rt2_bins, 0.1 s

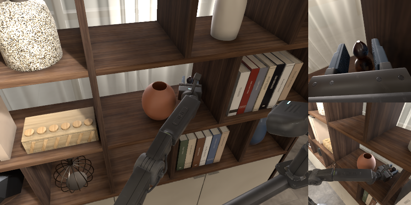R 609 -514 81, 92 -38 5, -38 -93 0, 46. Camera -176 -108 700, 72 -22 -65, -28 -96 2

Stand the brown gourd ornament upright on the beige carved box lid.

0 129 127 128 128 128 128 130
